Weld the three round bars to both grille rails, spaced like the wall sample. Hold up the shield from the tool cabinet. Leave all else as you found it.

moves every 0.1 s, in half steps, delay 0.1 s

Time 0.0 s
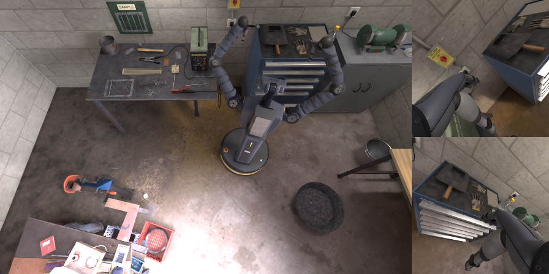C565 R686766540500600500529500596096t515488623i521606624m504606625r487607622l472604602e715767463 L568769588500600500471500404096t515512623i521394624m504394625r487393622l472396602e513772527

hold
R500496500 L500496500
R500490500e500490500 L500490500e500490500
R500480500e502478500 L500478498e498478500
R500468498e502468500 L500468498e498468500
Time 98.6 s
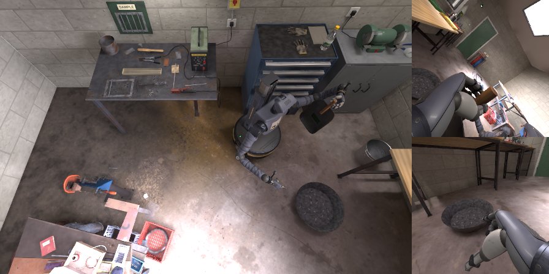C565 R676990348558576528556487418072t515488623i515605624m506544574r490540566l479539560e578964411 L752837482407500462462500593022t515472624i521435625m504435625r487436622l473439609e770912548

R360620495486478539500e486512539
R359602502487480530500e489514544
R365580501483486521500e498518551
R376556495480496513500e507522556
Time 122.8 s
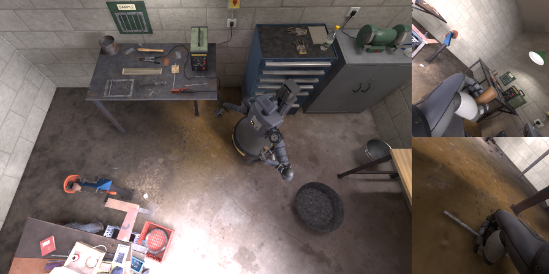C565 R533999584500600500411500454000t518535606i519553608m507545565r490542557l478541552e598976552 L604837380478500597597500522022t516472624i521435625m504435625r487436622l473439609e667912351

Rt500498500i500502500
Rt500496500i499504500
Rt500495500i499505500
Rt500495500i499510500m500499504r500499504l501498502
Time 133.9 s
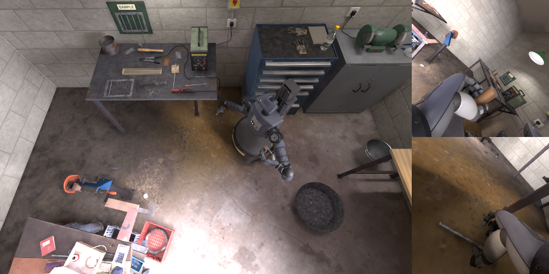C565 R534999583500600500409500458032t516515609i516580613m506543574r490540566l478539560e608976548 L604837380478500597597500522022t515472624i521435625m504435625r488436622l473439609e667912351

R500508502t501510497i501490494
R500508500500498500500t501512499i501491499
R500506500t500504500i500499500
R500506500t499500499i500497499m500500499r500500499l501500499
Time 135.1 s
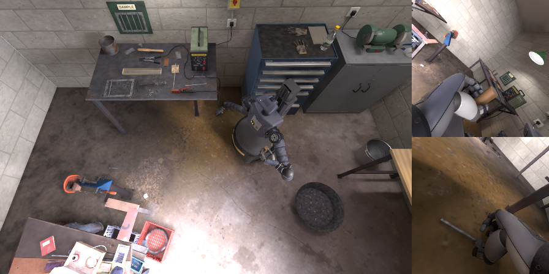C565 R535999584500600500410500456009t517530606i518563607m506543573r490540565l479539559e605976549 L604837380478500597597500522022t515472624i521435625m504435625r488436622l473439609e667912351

R500506502500498500500t500500501i500501501m500500501r500500501l500499500
R500506500t500499501r500500501
R500506500l500500501
R500508500
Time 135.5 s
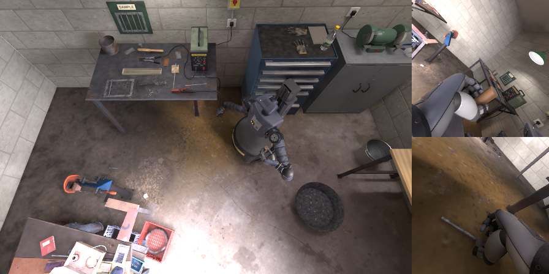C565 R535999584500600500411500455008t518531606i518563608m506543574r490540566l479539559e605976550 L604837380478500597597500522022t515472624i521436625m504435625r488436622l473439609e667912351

R500508502
R500508502
R500512500
R502516500
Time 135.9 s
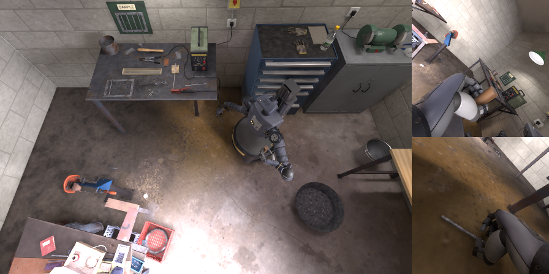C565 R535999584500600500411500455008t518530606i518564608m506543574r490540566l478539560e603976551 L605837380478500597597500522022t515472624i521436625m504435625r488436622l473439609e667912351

R500518500
R500518500
R500518500 Lt505463483m501510496r500507497
R500516500
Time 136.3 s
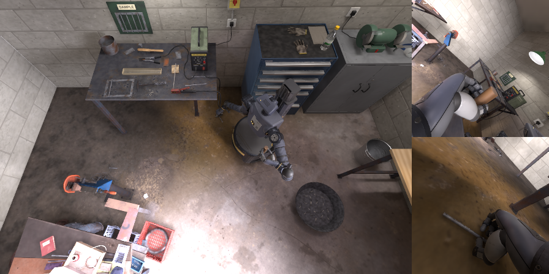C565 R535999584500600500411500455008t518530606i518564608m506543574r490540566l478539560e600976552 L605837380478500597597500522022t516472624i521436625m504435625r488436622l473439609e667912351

R500516500
R500514500 Lr500505498
hold
R502508500t500503500i500498501
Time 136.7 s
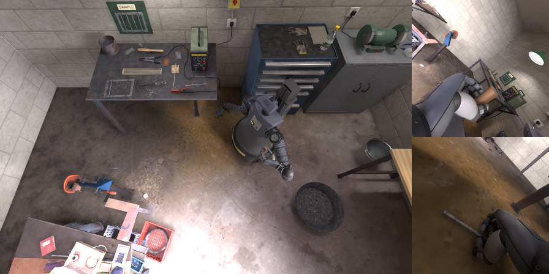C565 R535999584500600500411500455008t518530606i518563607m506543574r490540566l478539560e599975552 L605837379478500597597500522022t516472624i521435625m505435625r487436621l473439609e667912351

Rt500505500i500496501
hold
Ri500496501
Rt500497501i500496501
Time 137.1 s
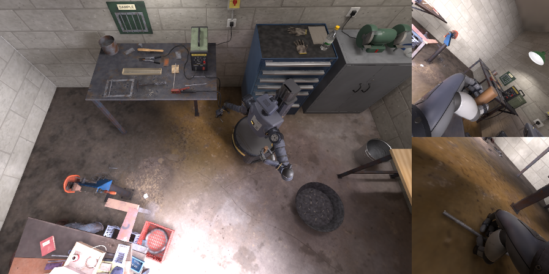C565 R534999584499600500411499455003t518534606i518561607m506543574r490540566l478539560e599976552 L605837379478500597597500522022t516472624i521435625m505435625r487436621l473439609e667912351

R507508503i500496501
Rt500497500i500496500
Ri501495500
L498498502
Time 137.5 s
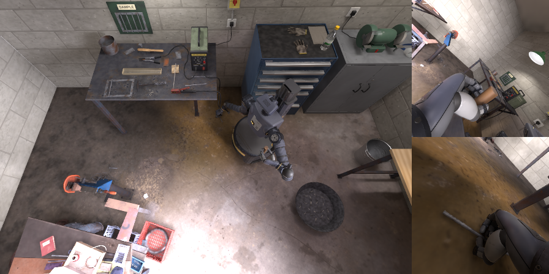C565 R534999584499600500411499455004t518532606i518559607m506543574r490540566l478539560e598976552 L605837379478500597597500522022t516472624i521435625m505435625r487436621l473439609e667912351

hold
Ri500496500 Lt503463483i499522491
Ri500496500
Ri500496500
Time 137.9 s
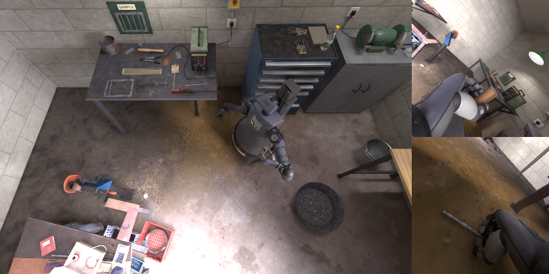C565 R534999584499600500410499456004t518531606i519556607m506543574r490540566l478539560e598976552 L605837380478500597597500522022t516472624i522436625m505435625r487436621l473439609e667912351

Ri500496500
hold
Ri501496500
Rt500504499i500497499m500500499
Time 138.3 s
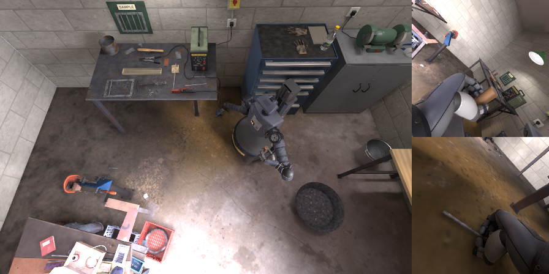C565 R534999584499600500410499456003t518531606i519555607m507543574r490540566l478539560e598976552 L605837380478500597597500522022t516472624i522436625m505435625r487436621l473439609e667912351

R508510499500498498500t500508497i501493497m500500497r500500497l501500498
Rt501512495i502490494m500500497
Rt501509496m500500497r500500497l501501497
Rt501509496i502490495m500500497r500500497
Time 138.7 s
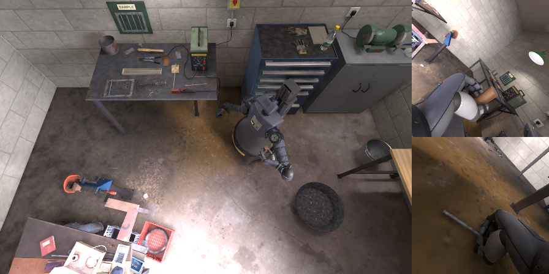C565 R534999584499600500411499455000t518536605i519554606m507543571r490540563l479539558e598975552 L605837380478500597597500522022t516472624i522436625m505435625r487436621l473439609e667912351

Rt501509496m500500497r500500497l501500498
Rm500500497r500500497l500500498
Rm500500497r500500497l500500498
hold
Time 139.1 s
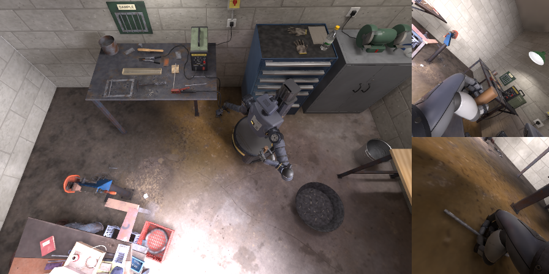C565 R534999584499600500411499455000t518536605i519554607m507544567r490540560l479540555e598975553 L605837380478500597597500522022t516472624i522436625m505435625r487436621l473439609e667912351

Rt501508496i502490495m500500497r500501497l500501498
Rt500505498i501492497l500501498
R508508499t500504498i501493497m500501498l500501498
R508502499t500503499i501494498m500501498r499501499
R506496499t500502499i501495498l500501499
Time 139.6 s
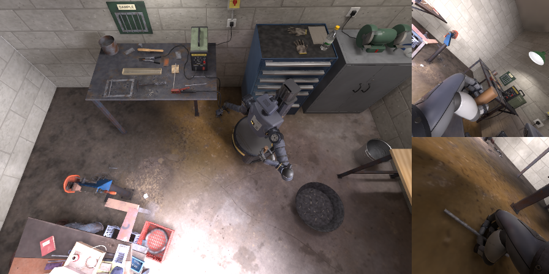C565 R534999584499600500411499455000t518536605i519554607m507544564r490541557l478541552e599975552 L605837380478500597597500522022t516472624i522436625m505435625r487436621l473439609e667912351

R504490499i501496498r500502499
R502486500
R500484500t500502499m500500501r500501500e508502489
R500482500r500500501l501500501
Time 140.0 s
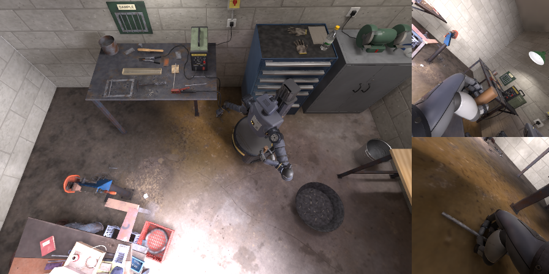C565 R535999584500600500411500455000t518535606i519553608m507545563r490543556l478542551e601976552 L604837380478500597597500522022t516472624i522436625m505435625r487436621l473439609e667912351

R500478500t500501499m500500502l501499501
R500474500i500497498r500500501
R500474498r500500501l500499501
R500474500m500500501
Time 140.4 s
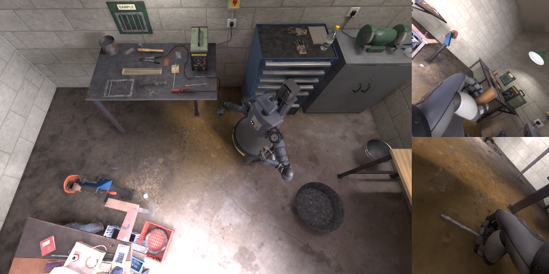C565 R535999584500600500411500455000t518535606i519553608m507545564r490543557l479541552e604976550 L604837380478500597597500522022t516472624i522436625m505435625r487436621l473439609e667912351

R500474502t500501500
R500474500
R500484500r500499501
Rt500503499i501496498
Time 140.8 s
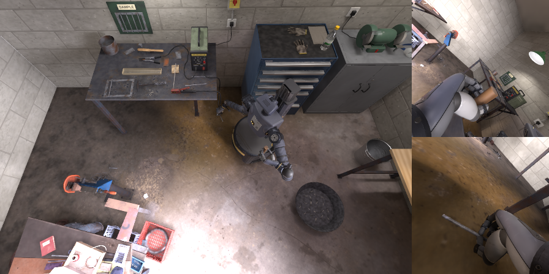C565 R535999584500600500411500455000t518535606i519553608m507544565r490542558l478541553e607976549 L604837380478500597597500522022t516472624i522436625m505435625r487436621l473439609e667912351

R500500500
hold
R500500498
R491498483500496500500
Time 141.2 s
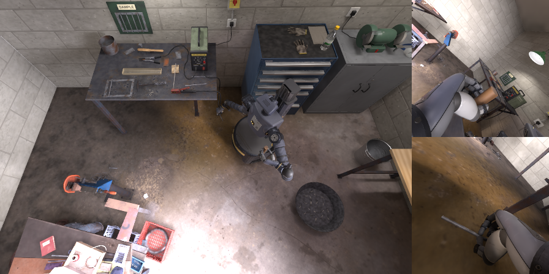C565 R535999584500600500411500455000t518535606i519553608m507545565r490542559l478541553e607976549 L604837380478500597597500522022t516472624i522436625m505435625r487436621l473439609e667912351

R482494464500490500500 Lt503463483i498522491m500510497r501505499
R474492449500484500500
R471492442500482500500
R468490440500482500500
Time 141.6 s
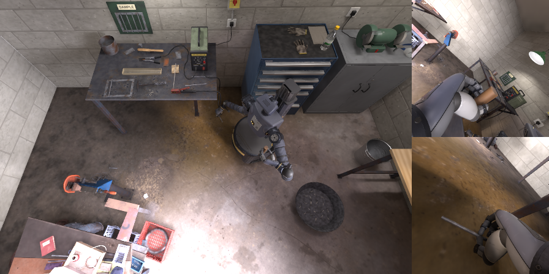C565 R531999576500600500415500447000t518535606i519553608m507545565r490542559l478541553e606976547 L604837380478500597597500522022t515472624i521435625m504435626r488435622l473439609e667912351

R470490440500482500500
R472490440500482500500
R476492437498482500500e486506478
R478492437498482500500
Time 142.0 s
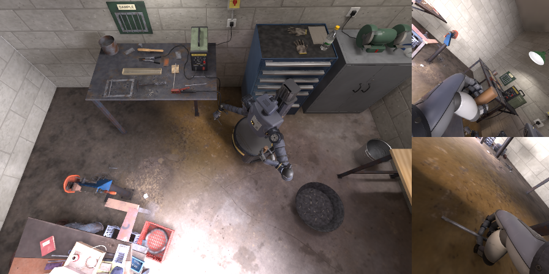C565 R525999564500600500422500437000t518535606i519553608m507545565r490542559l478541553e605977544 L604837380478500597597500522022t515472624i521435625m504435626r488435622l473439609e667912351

R478492437500482500500
R480492436500480500500
R484492434498480500500
R486492435500480500500e497500496
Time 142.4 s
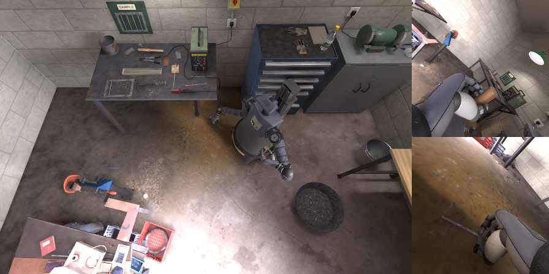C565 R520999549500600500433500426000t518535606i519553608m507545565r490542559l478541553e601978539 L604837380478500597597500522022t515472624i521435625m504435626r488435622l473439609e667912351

R488494433500480500500e500498516
R492494434498480500500e503494530
R494494434498482500500e499494533
R496494434500482500500e495494533
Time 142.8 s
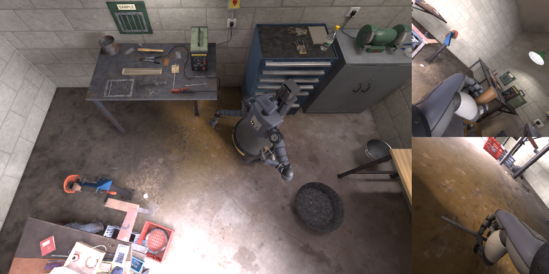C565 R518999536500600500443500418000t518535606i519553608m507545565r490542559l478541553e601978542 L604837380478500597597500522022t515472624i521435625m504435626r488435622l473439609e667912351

R497496432500480500500e489494534
R500496433498480500500e483492533
R500496433498480500500e478492528
R502496433498480500500e475498510
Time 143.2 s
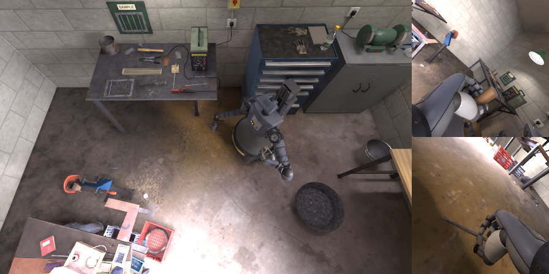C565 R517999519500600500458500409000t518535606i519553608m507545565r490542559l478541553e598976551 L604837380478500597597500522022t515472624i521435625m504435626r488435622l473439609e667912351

R502496433498480500500
R501494439500482500500
R498494448500484500500e478502491
R499498470e484500500
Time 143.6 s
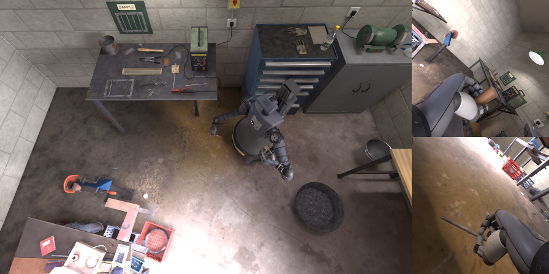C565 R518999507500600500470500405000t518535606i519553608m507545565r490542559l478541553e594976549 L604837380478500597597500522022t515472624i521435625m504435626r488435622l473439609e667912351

R498498490
hold
hold
hold
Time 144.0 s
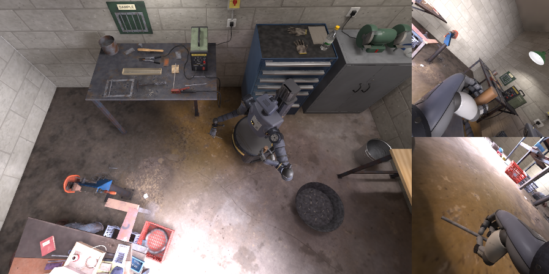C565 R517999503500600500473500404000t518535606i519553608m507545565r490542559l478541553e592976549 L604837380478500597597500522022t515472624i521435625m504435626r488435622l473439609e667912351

hold
R502500500 B503500502
B513500510
Lm500511495 B527501522
R498500498 L499500496 B541501534
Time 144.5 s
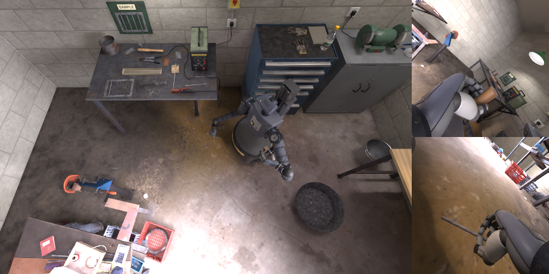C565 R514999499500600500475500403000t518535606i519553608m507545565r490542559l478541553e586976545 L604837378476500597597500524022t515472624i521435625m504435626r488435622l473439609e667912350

B551502541
B557502546
R500500498500498500500 B559503548
B556502545
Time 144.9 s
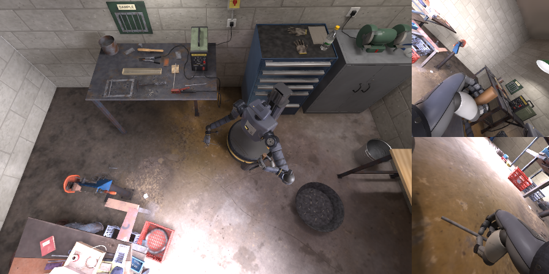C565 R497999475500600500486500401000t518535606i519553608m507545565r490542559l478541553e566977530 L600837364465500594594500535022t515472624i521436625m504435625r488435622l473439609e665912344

B548502539
B537501530
R500498502 B524501519
R501498504 L501496504 B510500506
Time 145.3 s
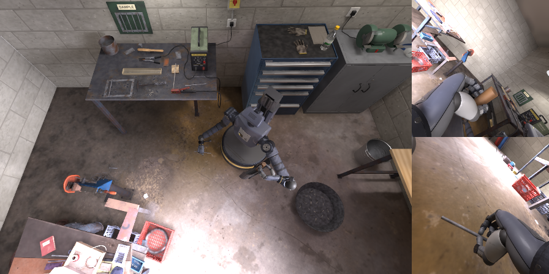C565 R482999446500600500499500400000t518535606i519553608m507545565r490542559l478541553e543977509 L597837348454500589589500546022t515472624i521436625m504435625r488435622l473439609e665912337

B504500498
L501496504 B508500494
B516500490
B523500486
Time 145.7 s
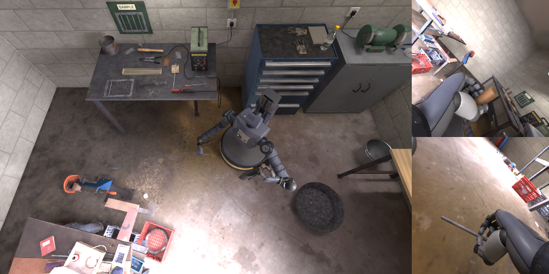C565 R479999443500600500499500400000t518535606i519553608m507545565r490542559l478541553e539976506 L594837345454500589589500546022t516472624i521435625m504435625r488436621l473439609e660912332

B529500482
B535500478
R500500500500502500500 L498500500 B541499474
B547499470
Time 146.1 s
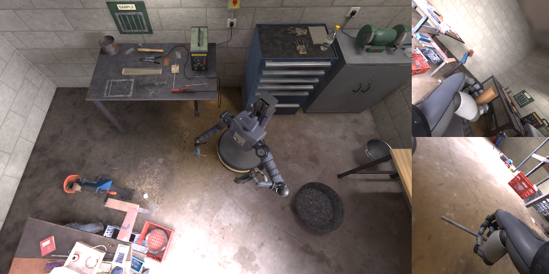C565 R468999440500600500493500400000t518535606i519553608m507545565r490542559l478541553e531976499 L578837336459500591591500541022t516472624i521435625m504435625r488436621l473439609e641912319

B552499469
R500500500 B556498467
B559498463
B563498462
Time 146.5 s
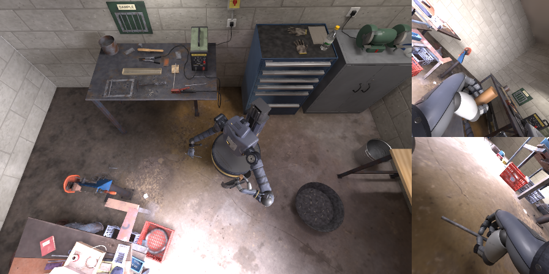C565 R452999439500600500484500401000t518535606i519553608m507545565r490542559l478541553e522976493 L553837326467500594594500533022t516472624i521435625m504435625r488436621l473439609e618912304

B566498461
L498498500 B569497459
B571497457
B573497457
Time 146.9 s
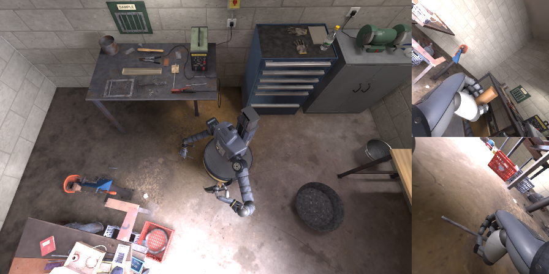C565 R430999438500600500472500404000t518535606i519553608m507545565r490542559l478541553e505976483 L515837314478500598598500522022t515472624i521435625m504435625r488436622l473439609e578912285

B573497457
B573497457
B573497457
B572497457
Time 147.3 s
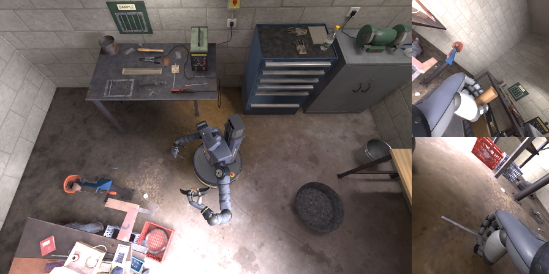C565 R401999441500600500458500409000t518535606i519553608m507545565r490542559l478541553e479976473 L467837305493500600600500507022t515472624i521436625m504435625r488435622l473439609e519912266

B571497458
B568497460
B565497462
B562498464
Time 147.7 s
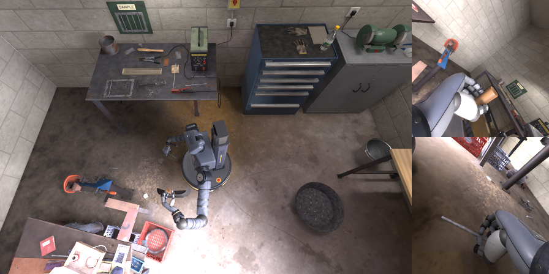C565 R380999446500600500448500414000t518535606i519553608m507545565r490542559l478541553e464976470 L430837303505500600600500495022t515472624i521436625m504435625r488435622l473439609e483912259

B559498467
B555498468
B550498470
B544498474
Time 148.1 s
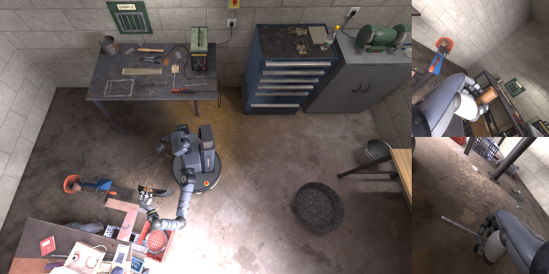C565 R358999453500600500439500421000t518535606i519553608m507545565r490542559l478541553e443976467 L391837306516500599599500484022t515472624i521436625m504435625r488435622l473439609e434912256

B538499478
B533499482
L504498499 B527499485
B521499487
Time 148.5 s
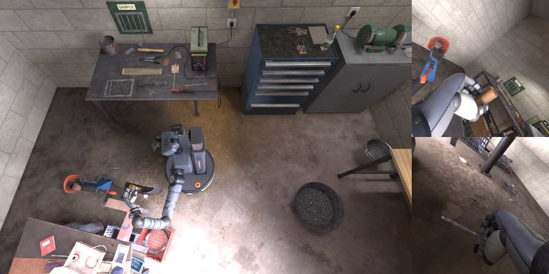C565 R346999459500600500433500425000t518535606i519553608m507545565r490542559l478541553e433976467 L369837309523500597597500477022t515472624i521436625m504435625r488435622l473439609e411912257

B515499492
B508499496
hold
hold
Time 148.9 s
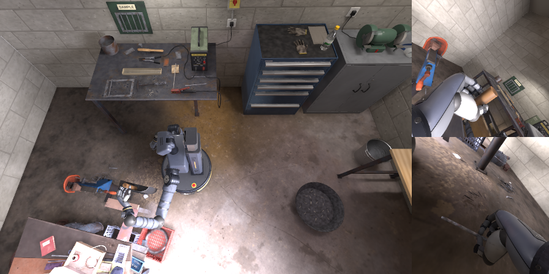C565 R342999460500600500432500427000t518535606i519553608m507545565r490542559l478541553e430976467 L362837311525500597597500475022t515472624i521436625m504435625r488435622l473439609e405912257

hold
hold
R500498500 B500500500
R500494500 L500492500
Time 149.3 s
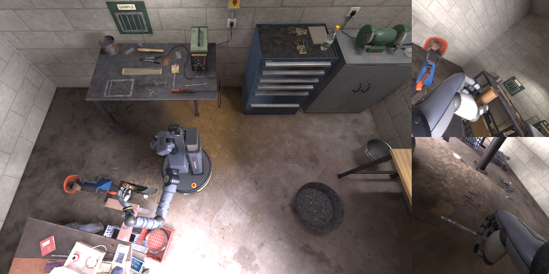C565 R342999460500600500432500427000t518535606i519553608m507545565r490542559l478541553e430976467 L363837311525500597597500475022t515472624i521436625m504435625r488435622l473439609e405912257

R500488500e500488500 L502486500e500486500
R500480500e498478500 L502478502e500480500
R500474500e498472500 L500474502e500474500
R500468500e500468500 L500468500e500468500
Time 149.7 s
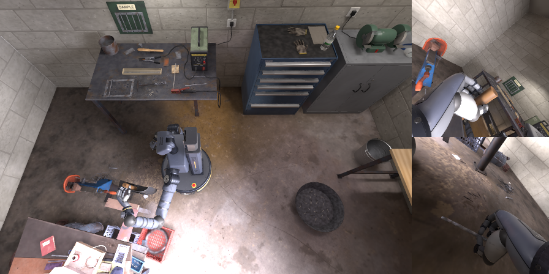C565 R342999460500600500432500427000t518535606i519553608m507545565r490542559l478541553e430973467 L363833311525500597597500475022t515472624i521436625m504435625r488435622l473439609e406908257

R500462500e500462500 L500462500e500462500
R500456500e500458500 L502454500e500456500
R500452500e500458500 L500450502e500450498
R500450500e502458502 L500448502e500448498
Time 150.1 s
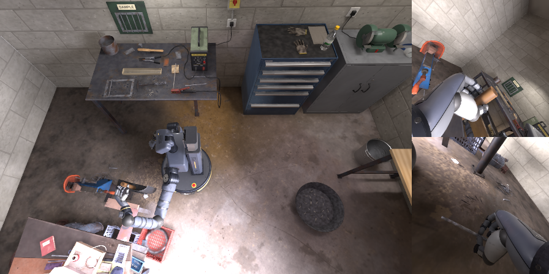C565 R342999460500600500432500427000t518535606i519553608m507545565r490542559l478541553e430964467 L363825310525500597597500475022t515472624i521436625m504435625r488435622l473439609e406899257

R500452500e502458502 L502450500e500452498
R500454500e500458502 L502454500e502454500
R500458500e500458500 L500458500e502458500
R500460500e500458500 L500458500e500458500
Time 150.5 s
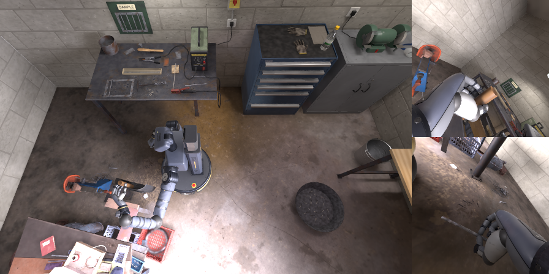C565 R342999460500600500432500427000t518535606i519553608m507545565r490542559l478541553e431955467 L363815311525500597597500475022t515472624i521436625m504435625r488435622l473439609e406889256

R500460500e500458500 L500456500e500458500
R500456500e500458500 L502456502e500458500
R500456500e500458500 L502454502e500456500
R500458500e500458500 L500458500e500458500
